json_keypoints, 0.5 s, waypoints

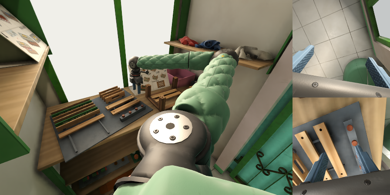R 399 -819 186, 0 -1 -100, -80 60 0, 58. L 457 466 51, 6 17 -98, 25 -96 -15, 110. Base. Head -72 34. Camera 82 -86 661, 26 -79 -56, -95 -31 0
{"right": {"points": [399.0, -817.7, 306.0, 429.6, -842.2, 186.1, 367.4, -795.3, 185.9]}, "left": {"points": [449.7, 446.3, 169.0, 472.7, 403.9, 41.4, 440.7, 528.4, 60.4]}, "base": [0.0, 0.0, 0.000], "head": [-1.252, 0.596]}

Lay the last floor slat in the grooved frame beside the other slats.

{"right": {"points": [536.6, -668.9, 306.2, 569.5, -690.3, 186.3, 504.4, -647.5, 186.2]}, "left": {"points": [449.8, 446.2, 169.1, 473.0, 403.7, 41.4, 441.0, 528.3, 60.4]}}
